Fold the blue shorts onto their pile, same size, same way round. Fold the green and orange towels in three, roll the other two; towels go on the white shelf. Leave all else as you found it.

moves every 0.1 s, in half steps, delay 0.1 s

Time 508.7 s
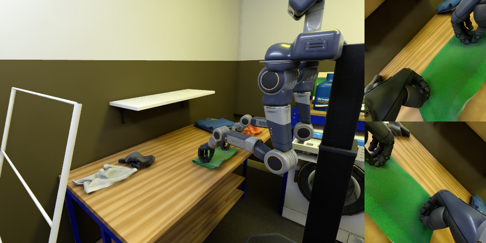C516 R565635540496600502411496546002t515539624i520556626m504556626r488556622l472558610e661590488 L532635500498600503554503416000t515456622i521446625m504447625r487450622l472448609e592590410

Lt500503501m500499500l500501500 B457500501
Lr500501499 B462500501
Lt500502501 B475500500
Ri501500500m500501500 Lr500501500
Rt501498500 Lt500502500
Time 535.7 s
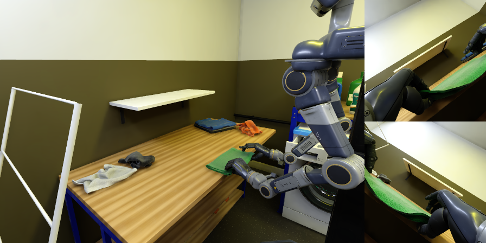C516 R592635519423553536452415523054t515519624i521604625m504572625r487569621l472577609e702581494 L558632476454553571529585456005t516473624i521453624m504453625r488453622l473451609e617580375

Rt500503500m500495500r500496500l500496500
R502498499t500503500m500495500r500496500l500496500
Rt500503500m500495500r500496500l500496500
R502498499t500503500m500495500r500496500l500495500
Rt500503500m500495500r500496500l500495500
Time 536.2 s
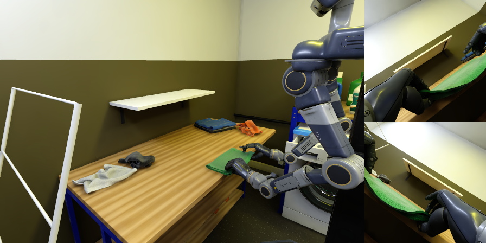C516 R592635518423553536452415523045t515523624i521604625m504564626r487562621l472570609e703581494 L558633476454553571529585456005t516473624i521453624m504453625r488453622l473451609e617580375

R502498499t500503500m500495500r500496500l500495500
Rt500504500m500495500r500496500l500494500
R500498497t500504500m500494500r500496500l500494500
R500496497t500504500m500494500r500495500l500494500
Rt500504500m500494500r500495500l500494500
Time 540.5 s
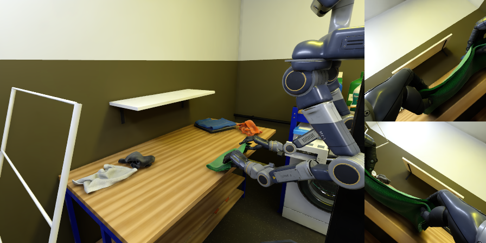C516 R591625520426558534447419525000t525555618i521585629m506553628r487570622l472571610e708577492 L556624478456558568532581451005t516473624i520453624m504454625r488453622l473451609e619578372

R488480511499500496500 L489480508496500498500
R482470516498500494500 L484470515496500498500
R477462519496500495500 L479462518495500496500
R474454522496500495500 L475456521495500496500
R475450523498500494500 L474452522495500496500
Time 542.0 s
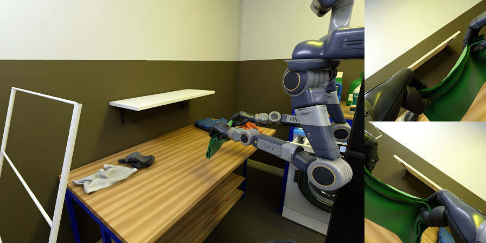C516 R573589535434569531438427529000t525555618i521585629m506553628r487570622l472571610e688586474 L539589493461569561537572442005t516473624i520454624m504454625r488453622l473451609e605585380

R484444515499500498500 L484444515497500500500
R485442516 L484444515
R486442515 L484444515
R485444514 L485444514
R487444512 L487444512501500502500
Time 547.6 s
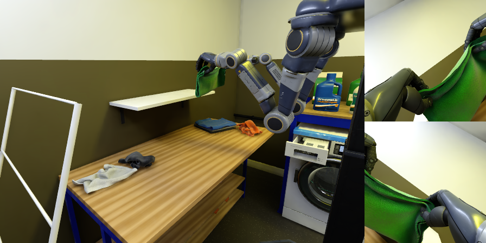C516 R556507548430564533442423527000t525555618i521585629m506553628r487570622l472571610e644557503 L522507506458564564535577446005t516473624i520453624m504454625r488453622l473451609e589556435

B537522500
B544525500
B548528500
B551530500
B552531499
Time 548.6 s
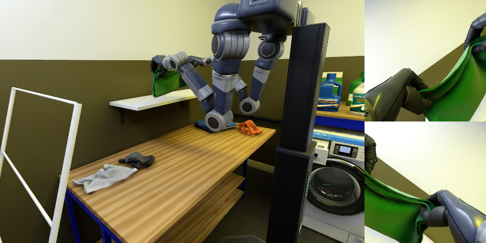C516 R495508559431564533442424527000t525555618i521585629m506553628r487570622l472571610e587558514 L460508517459564565535577446005t516473624i520453624m504454625r488453622l473451609e531556446

B527516500
B517510500
B508505500
hold
hold
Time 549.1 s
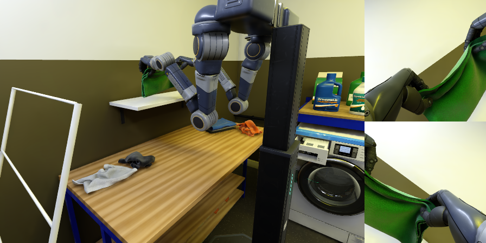C516 R486508561431564533442423527000t525555618i521585629m506553628r487570622l472571610e577558515 L451508519459564565535577446005t516473624i520453624m504454625r488453622l473451609e521556447

hold
hold
R494502502
hold
hold
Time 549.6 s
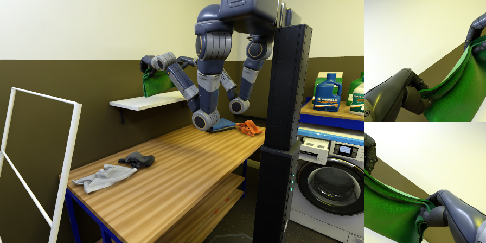C516 R486508562431564533442423527000t525555618i521585629m506553628r487570622l472571610e577558516 L451508519459564564535577446005t516473624i520453624m504454625r488453622l473451609e521556448

hold
hold
hold
hold
hold
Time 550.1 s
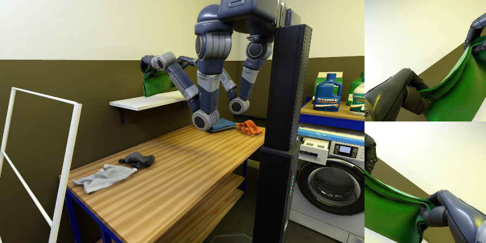C516 R487508561431564533442423527000t525555618i521585629m506553628r487570622l472571610e577558515 L452508519459564565535577446005t516473624i520453624m504454625r488453622l473451609e521556448

hold
hold
hold
hold
hold
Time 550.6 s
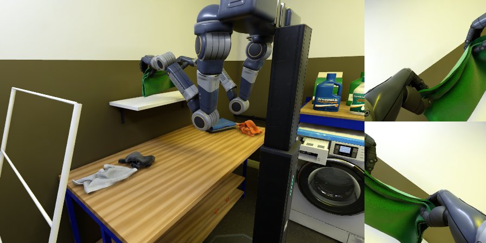C516 R486508561431564533442423527000t525555618i521585629m506553628r487570622l472571610e577558516 L452508519459564565535577446005t516473624i520453624m504454625r488453622l473451609e521556448

hold
hold
hold
hold
hold
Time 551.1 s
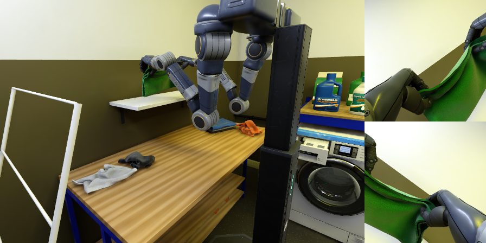C516 R486508561431564533442423527000t525555618i521585629m506553628r487570622l472571610e577558516 L452508519459564565535577446005t516473624i520453624m504454625r488453622l473451609e521556448

hold
hold
hold
hold
hold
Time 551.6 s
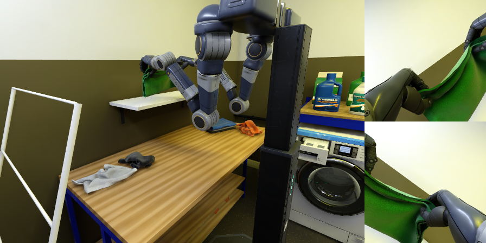C516 R486508561431564533442423527000t525555618i521585629m506553628r487570622l472571610e577558516 L452508519459564565535577446005t516473624i520453624m504454625r488453622l473451609e521556448

hold
hold
hold
hold
hold
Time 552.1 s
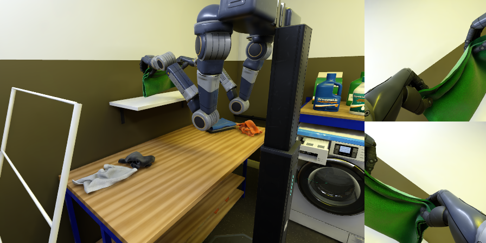C516 R486508561431564533442423527000t525555618i521585629m506553628r487570622l472571610e577558516 L452508519459564565535577446005t516473624i520453624m504454625r488453622l473451609e521556448

hold
hold
hold
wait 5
R494498505 L494498505
R484498515 L482498513
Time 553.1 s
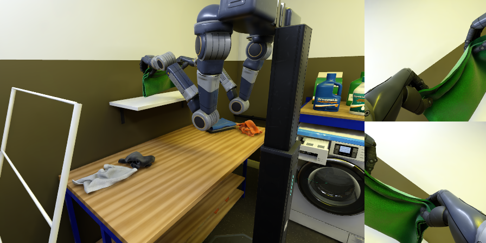C516 R486508561431564533442423527000t525555618i521585629m506553628r487570622l472571610e576557516 L452508519459564565535577446005t516473624i520453624m504454625r488453622l473451609e521556448

R473500525 L472500523
R467502529501500502500 L467502529501500502500
R462502533 L462502533
R462502536 L461500534
R462504536500500503500 L459500533503500500500
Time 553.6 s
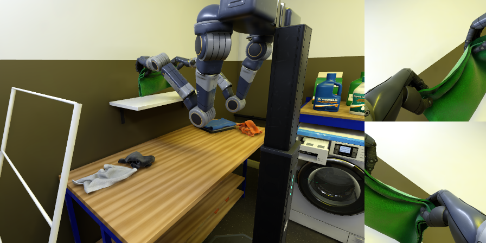C516 R477508570430564533442423527000t525555618i521585629m506553628r487570622l472571610e571554521 L442508527458564565535577447005t516473624i520453624m504454625r488453622l473451609e517552456

R461504534 L459502533
R462504533501502502500 L459502533501500502500t501482495i499509496m501505497
R462506533 L461502534501500502500t500485496i499507497m500504498
R462508533502500503500 L461504534t501482495i499509496
R462508533 L461504531501500502500t500486496i500508497e481480524
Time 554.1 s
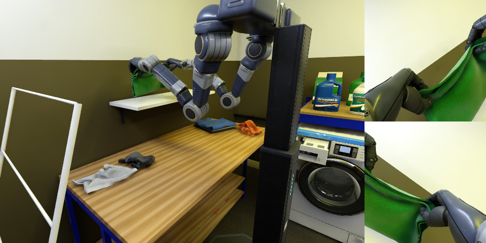C516 R466510580430563533443422527000t525555618i521585629m506553628r487570622l472571610e565550527 L431509538458563566534578447005t516473624i520453624m504454625r488453622l473451609e510548462

R462508533 L461504531t501484496m501504498e481478524
R464508532500500503500 L459504533t501485496m501503498
R462510533501500504500 L459506535504500502500
R459512535 L457508537t501481495i499509496m501504498
R456514538502502503500 L454512539504498502500t501478493i499510495m501505497
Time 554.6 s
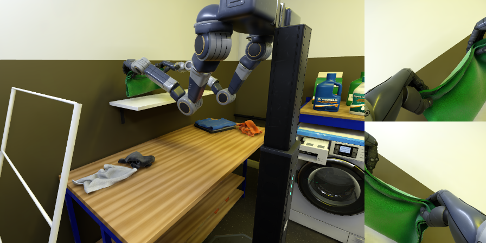C516 R454513590428561533445421526000t525555618i521585629m506553628r487570622l472571610e560545533 L419511548458561567533579449005t516473624i521454624m504454625r488453622l473451609e503542468

R456518538504500505500 L453512540505498504500t502475492i499512495m501506497
R459524533 L457518537t502473490i499514493m501507496
R469528528501500504500 L465520531502500503500t502470489i498515493m501508496
R483530517501502504500 L480524517502500503500t503469488i499516492m500509495
R496530505 L494524502504500502500t502473490i498514493m498508496
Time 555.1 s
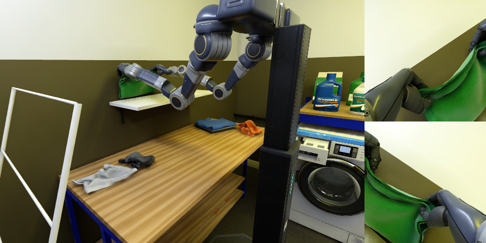C516 R443521600426558534447419525000t525555618i521585629m506553628r487570622l472571610e558539540 L407516559456558568531581451004t516472624i521454624m507453626r488453622l473451609e495537469

R504526495501500502500 L505526494t501480494i499510496m498506497
R505526494 L507522492t500485496i499507497m500504498
R504514495t493503498i500504499m499487493 L506512495
Rt492496502i500509499m499489495
Rt492495503i500509499
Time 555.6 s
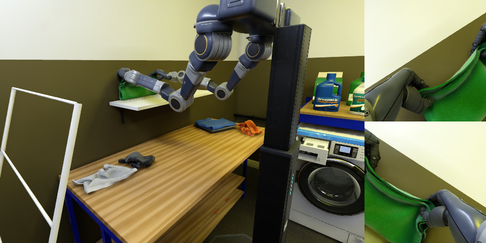C516 R443527600426557535448418524000t524554618i521587628m505552628r487570622l472571610e560540541 L407522558456557569531582452005t516473624i522453625m505453626r488453622l473451609e496539467

hold
Rt493500501i500502500
Rt493502499i500499500m500490495
hold
Rt494503498i500499500m501490494r500499500 L502498496
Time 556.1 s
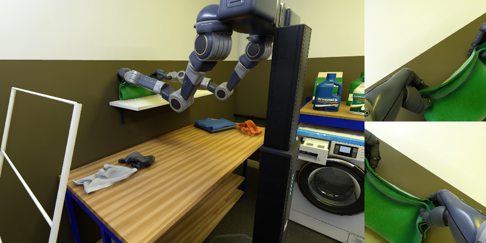C516 R443527600426557535448418524003t523553619i521591628m504550628r487570622l472571610e560540541 L407522558456557569531582452005t516473624i521453625m505453626r488453622l473451609e496539467

Rt494500500i500501500m501491495
Rm501492495
hold
Rt494501500
Rm502491496
Rt494502499m502491495
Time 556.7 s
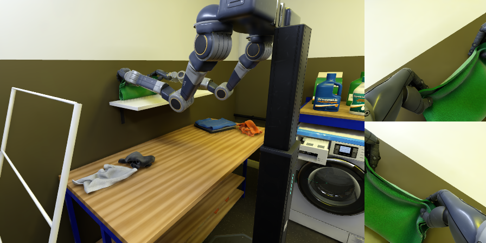C516 R443527600426557535448418524003t523553619i521591628m504550627r487569622l472571610e560540541 L407522558456557569531582452005t516473624i521453625m505453626r488453622l473451609e496539467

R504500495i500499500 L504500495
R507504492t494503499 L508504491
R510508490t493498501i500503499m500492495 L515510486e513508498
R513510488t493497502m500492496 L518514484
R516514485 L520516483
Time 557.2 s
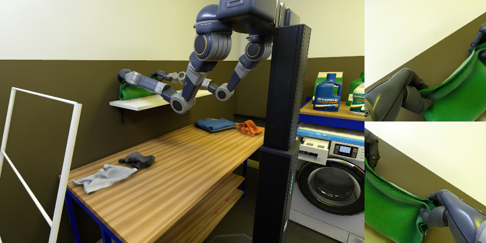C516 R445529599426557535448418524004t524553619i521593627m504551627r487569622l472571610e562542539 L409524556456557569531582452005t516473624i521453625m505453626r488453622l473451609e499542465

R516516485 L521518482
R515514484i500501500 L520520480
R515514484 L520520480
R518514484 L523520481497500500500
R518516484499500498500 L523518481
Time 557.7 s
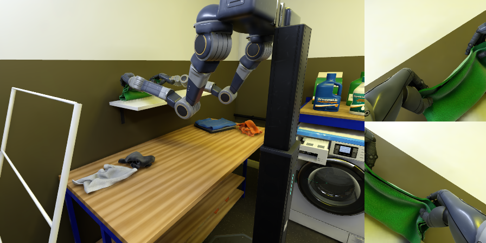C516 R449534595426557535448418524005t524552619i521594627m504550627r487569622l472571610e566547536 L415530551456558569531582451005t516473624i521453625m505453626r488453622l473451609e504547460

R518516484 L521518482
R518514484 L519520481499500498500
R516516485500500497500 L519520481
R516514485499500496500 L519520481496500498500
R516516485496500495500 L518522484495500496500
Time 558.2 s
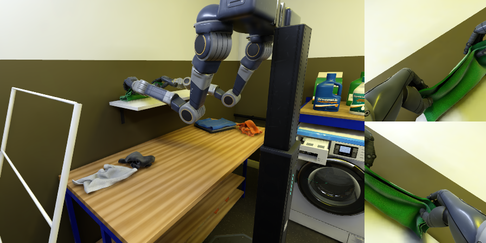C516 R453539591427560534446420525005t524552619i521594627m504550627r487569622l472571610e570550531 L420536547456560567532580450005t516473624i521453625m505453626r488453622l473451609e508551455

R515516486496500495500 L518522484495500496500
R513514488499502496500 L516522485496500498500
R513514488499502496500 L515522486496500498500
R512512489498500497500 L512516489496500498500
R508508491498500497500 L508512491496500498500
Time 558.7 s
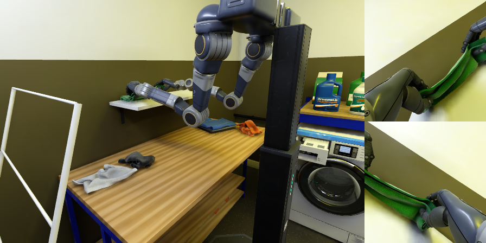C516 R456543588430563533443423527005t524552619i521594627m504550627r487569622l472571610e572553527 L424543543458563565534577447005t516473624i521453625m505453625r488453622l473451609e512554451

R506504495 L505506494
R503500498
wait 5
R503496498
hold
hold
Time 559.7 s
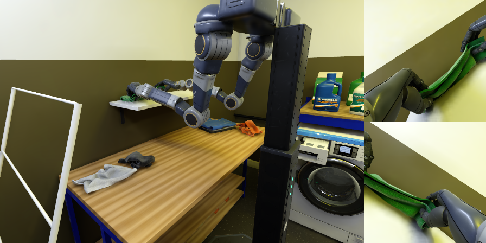C516 R457544588431564532442423528005t524552619i521594627m504550627r487569622l472571610e572553526 L424544543458564564535577446005t516473624i521453625m505453625r488453622l473451609e512554451

R505498496 L504500495
R510500493 L505500494
R513500490 L508498491
R516500488 L509498488
R516500488 L509498488
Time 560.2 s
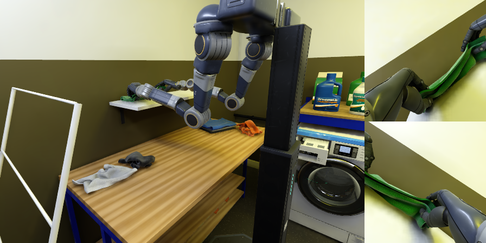C516 R459544586431564532442423528005t524552619i521594627m504550627r487569622l472571610e574554524 L425544542458564564535577446005t516473624i521453625m505453625r488453622l473451609e513555449

R516498488 L507498490t500483495i499509496
R513500490t493501499i500498500m500491495 L507498492
R510500493t493504498i500496501m500490495 L507498492t501479494i498510496m500505497
Rt494506497i500495501m501490494 Lt501476492i497511495m500506496
R504498499t495509496i500494501m502490494 Lt501474491i497513494m500507496
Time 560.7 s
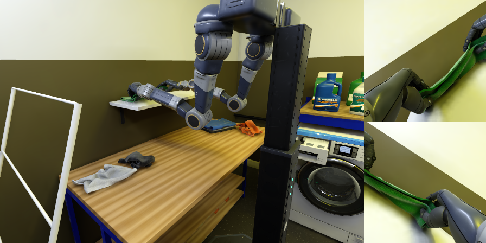C516 R462544584430564532442423528003t523552619i521591628m502549627r487569622l472571610e576556522 L427544540458564564535577446004t516472624i522454624m504453625r488453622l473451609e514555448

Rt496511494i500494501m503489494 Lt502471489i497514493m501508496
Rt496512493i500495500 Lt503468487i498516492m502508495
hold
Rm498487493 Lt502473490i498514493m499507496
Lt501479493i499510495m497506497
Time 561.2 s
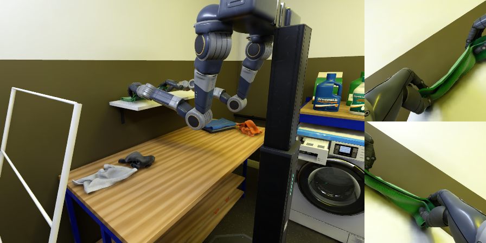C516 R462544584431564533442423528000t527553618i521584628m507551627r487569622l472571610e576556522 L427544540458564564535577446003t516471624i521453624m506453625r488453622l473451609e514555448

Rt492510495m498488493 Lt501483495i499508497m499504498r500499500l499499500
Rt493497501i500496500m500500497r500502500l501501500 Lt500490497i499498500m500495500r499491501l498492501
Rt492477506i500492499m501512499r500504500l501503500 Lt498501500i499485502m500484501r499483501l498483501
Rt492466507i500492498m501519500r500505500l500504499 Lt498508500i500476500m500473502r499474501l499478500
Rt490464506i500493497m501523500 Lt499511500i499478499m500480499r501482500l501486499
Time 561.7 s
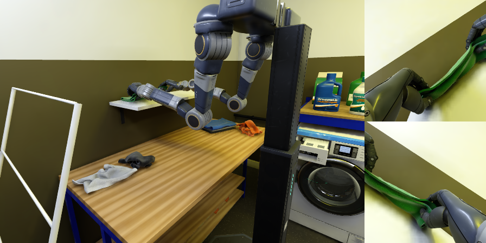C516 R462544584431564533442423528016t519537622i521576627m504560625r487572622l473574609e576556522 L427544540458564564535577446021t516473624i522438626m504436627r487435623l471435610e514555448

Rt493475502m501518499l500502500 Lt499508500i499487499r501491499l501492499
Rt498493500i500499499m501507500 Lt500503500i500496500m500498499l501495499
Rt501502500 Ll501496500
Rm500498500 Lt500499500i500501500
hold
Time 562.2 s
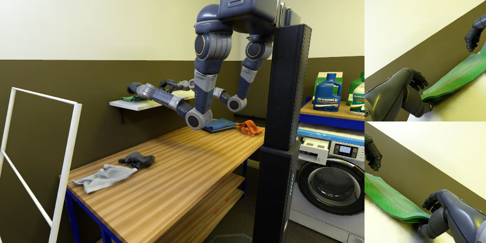C516 R462544584431564533442423528038t515520624i521573625m504574625r487574622l473576609e576556522 L427544540458564564535577446038t515480624i521427625m504427625r487427622l472424609e514555448

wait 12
R510498493 L508498491
R519498486 L515498484
R529498481500500497500 L524498475499500498500
R533496478 L529498469
R537494473 L529496466
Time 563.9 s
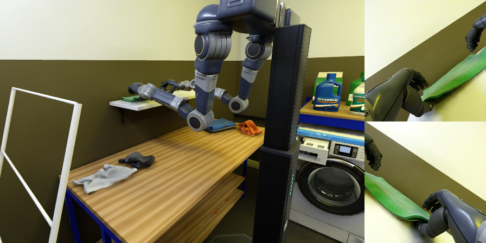C516 R466544581431565533441424528038t515520624i521573625m504574625r487574622l473576609e579557518 L430544536459565564535576446038t515480624i521427625m504427625r487426622l472424609e518557443

R540494473499500498500 L531496465497500500500
R540492473496500495500 L531492465496500498500
R538488474497500492500 L533488463494500495500
R538480474497500492500 L531482465494500495500
R537474475497500492500 L529476466492500496500
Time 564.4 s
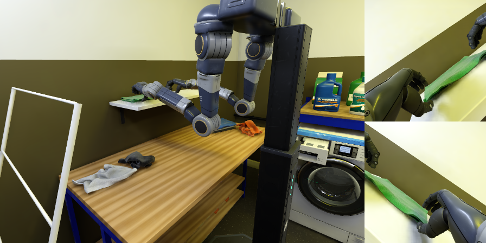C516 R477542574434568531438427529038t515520624i521573625m504574625r487574622l473576609e585560511 L439542526460568561537573443038t515480624i521427625m504427625r487426622l472424609e522560435

R533472478497500492500 L526472471492500496500
R529470481495500494500 L521470477494500495500
R524468482495498494500 L517468483495502496500
R521466485498498494500 L515466484495502496500
R522462486498500494500 L515462484495500496500e494496529
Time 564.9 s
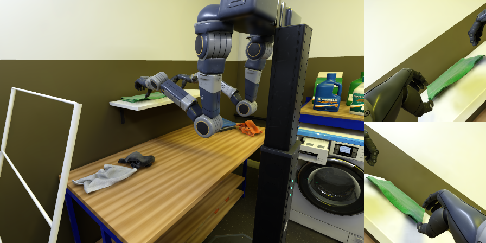C516 R485534569438573529434432531038t515520624i521573625m504574625r487574622l473576609e585560511 L444534520463573557540568438038t515480624i521427625m504427625r487426622l472424609e522559436

R522458486498500494500 L514458485495500496500e493494538
R519454486498500494500 L513454488495500496500
R516452488 L509452488495500496500
R512452489498500497500 L506452491496500498500
R510454493496500495500 L505454494496500498500
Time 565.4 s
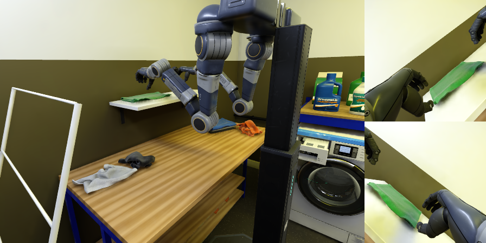C516 R490522565442577528431436533038t515520624i521573625m504574625r487574622l473576609e579558517 L447522516466577554542564435038t515480624i521427625m504427625r487426622l472424609e518556447

R506460495 L505462496496500498500
R505472496499500496500 L502472496
R502484496 L503484498
hold
L503498498
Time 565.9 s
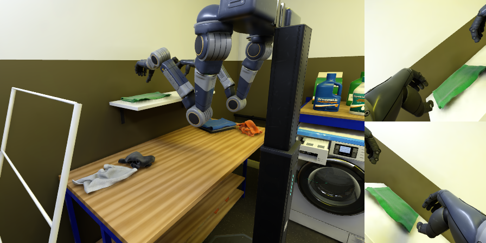C516 R491515565445579526428439534038t515520624i521573625m504574625r487574622l473576609e574555522 L448515516466579552543562434038t515480624i521427625m504427625r487426622l472424609e515553454

R503498498
hold
hold
L500500500
L500502500
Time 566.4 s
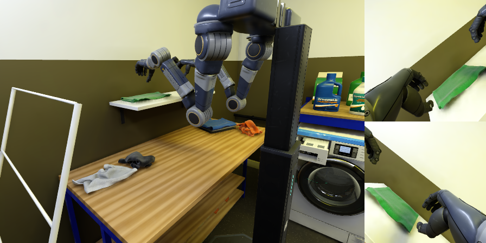C516 R491515565445579526429439534038t515520624i521573625m504574625r487574622l473576609e574555522 L448515516466579552543562434038t515480624i521427625m504427625r487426622l472424609e515553454

hold
L503500498
hold
hold
R492502503t500505500i500496500m500496500r500494500l500496500 L495502506499500498500t500496500i500504500m500505500r500506500l500504500
R482508509499500498500 L487506517496500498500
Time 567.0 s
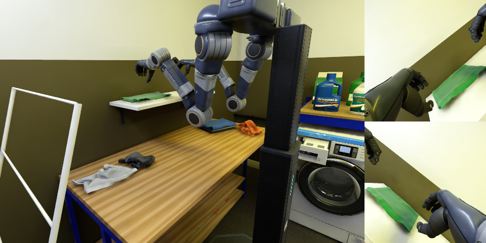C516 R490515565445579526429439534036t515521624i521572625m504573625r487572622l473575609e574555522 L447515516467579552543561434036t515479624i521428625m504428625r487428622l472425609e515553454

R471512514498500497500t500504500i500495500m500496500r500494500l500496500 L481512524496500498500t500496500i500504500m500505500r500506500l500504500
R464516519496500495500t500504500i500496500m499496500r500494500l500496500 L474516529496500498500t500497500i500504500m500505500r500506500l500505500
R461520521498500494500t500504500i500496500m499496500r500494500l500495500 L471520531495500496500t500497500i500504500m500505500r500506500l500505500
R461522521498500494500t500504500i500495500m500496500r500494500l500495500 L471522534495500496500t500497500i500504500m500505500r500506500l500505500
R463524520498500494500t500504500i500495500m500496500r500494500l500494500 L473526535495500496500t500497500i500504500m500505500r500506499l500506500
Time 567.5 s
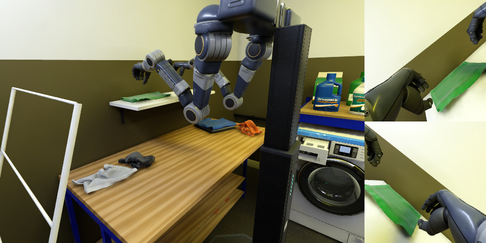C516 R480520571449582524425443535022t515528624i521565625m504566625r487562622l472567609e569553526 L440521525469583547545556431023t515473624i521435625m504436625r487438622l472433610e512550459

R463526520498500494500t500504500i500495500m500496500r500494500l500494500 L475526533495500496500t500497500i500504500m500505500r500506499l500506500
R463528520498500494500t500504500i500495500m500496500r500494500l500494500 L474526532495500496500t500497500i500505500m500506500r500506500l500506500
R465528521496500495500t500504500i500495500m500496500r500494500l500494500 L474528532495500496500t500496500i500505500m500506500l500506500e491484522
R468528521496500495500t500505500i500495500m500496500r500495499l500494500 L475530531495500496500t500496500i500505500m500506500r500505500l501506500
R468530521498500494500t500505500i500495500m500496500l500494500 L479530528495500496500t500496500i500505500m500506499l501506500
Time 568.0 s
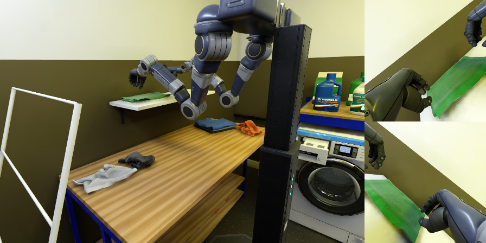C516 R470529577454586521422449537009t515534624i521557625m504560625r487553622l472558610e565550529 L433529535473586543547551427010t515468624i521442625m504445626r487447622l472443610e509547464

R469532518498500494500t500505500i500495500m500496500l500495500 L477532527496500498500t500496500i500505500
R472534516499500496500t500505500i500495500m500496500 L477536527496500498500t500496500i500505500m500502500
R473536517499500496500t499505500m500496500 L479538525496500498500t500496500i500505500
R473538517498500497500t499504500m500495501 L481538524496498498500t499496500
R477538517498500497500i500498499m501500500 L483538520t499496500
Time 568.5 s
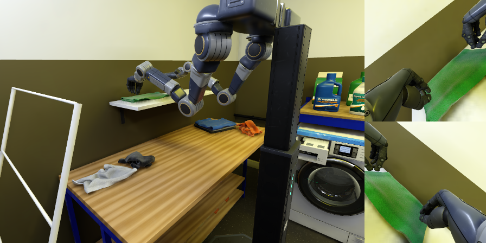C516 R462539583458589519420454538000t515541625i521552626m504553626r487552621l472553610e562547531 L426540543475589539548546425000t515462624i521449626m504449625r487449621l473447610e506544466

R481536514t501510497i500494498m500498499 L484534519497500500500t500496500
R486528511500500497500t501512496i500493498 L489528516t500498500
R490520507t501505498i500496499m500499500 L494520509499500498500t501492497i499505498m500502499
R497510502t501508497i499491497m500499499r500495500l501496500 L497510502t502482492i499513495m500506497r500504500l500504500
Rt503520491i498486494m500496497 Lt504473487i498518492m501509496
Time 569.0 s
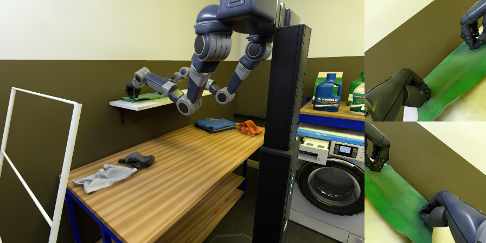C516 R458546586460590519419456538000t514543624i522551626m504552625r487550621l472552610e560546532 L423546546476590537549544424000t515457623i521449626m504451625r487450622l473448610e505543466

Rt505530484i497481491m501493496 L502500499t504473486i498519491m501508496
Rt505529485i497481491m501494497
hold
Lt505476488i498519491
L503500498
R502500499 L502502499
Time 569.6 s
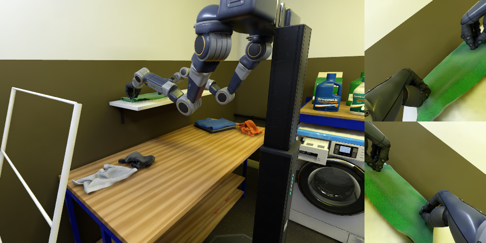C516 R458547586460590519419456538000t513547623i522550626m504552624r487547621l473549610e560546532 L423547547476590537549544424000t514453622i521450626m504453624r487453622l473451610e505543466

R502502499 L502504499
R500504500 L500504500
hold
R498500501 L498502501
R497500502 L497502502
